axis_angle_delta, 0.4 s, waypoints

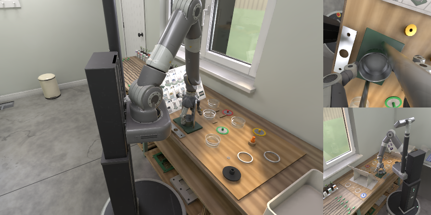R 341 250 60, 0 0 -100, 75 67 0, 78, tips 0 -57 176, 30 103 173, 0 45 177, -30 103 173. Base. Camera 26 -730 780, 12 84 -53, 99 -14 0

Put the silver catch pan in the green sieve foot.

position: -0.1 0.1 -0.2; rotation: 0.70 -0.59 0.39 0.1; gripper: 8.4; thumb: 0.0 -0.4 0.0; index: 0.0 0.1 0.0; middle: 0.0 0.4 0.1; ring: 0.0 0.1 0.0
